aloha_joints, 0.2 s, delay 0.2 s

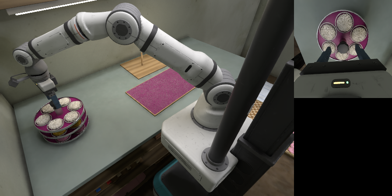R joints -49 49 62 1 68 129, 510 521 981, 0 1 -100, 99 17 0, 79. Torso joints 500. Base. Camera -183 499 1469, 61 -42 -67, -60 -80 -4
[-0.856, 0.858, 1.083, 0.009, 1.192, 2.256, 0.72, 0.500, 0.000, 0.000, 0.000]

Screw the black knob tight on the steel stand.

[-0.856, 0.655, 1.388, 0.009, 1.091, 2.255, 0.73, 0.500, 0.000, 0.000, 0.000]
